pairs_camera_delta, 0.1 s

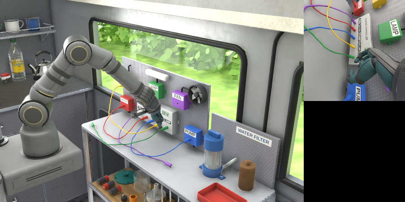R 42 110 1471, 41 86 30, 4 -34 94, 14, tips 14 21 90, 14 58 91, 5 36 62. Base. Camera 747, -1 -93 -37

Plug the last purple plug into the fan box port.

position x=-1 y=+7 z=-31 rotation rx=-0.3 ry=+17.5 rz=+5.3 grip=+1 thumb thumb_x=+0 thumb_y=+0 thumb_z=+0 index index_x=+0 index_y=+0 index_z=+0 middle middle_x=+0 middle_y=+0 middle_z=+0
